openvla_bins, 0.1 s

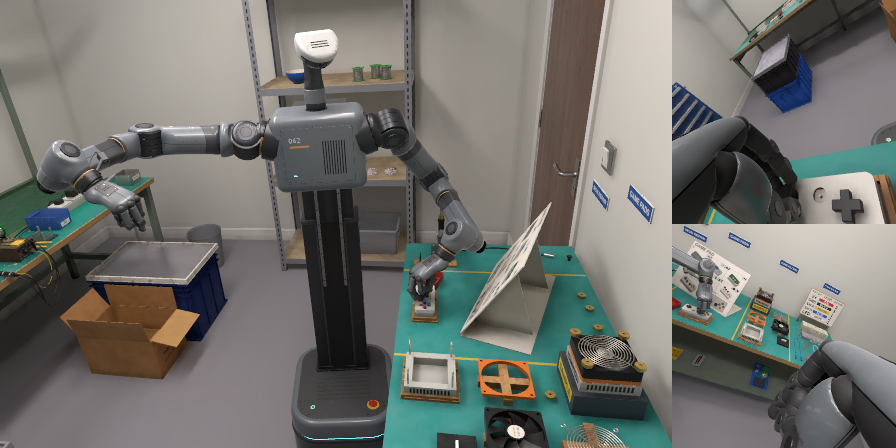R -474 9 1158, 23 82 53, 88 6 -47, 0, tips 24 44 80, 24 48 124, 6 44 75, -13 40 67. L 259 213 1466, 3 91 41, 95 -16 28, 12, tips 16 -31 123, 25 -58 125, 6 -60 125, -14 -43 57. Base. Camera 910, -8 -90 -44

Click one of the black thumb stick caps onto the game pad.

128 128 128 128 128 128 0 128 128 128 128 128 128 128 128 128 128 128 128 128 123 126 128 128 128 64 128 128 128 128 127 128 128 127 128 128 129 130 128 128 128
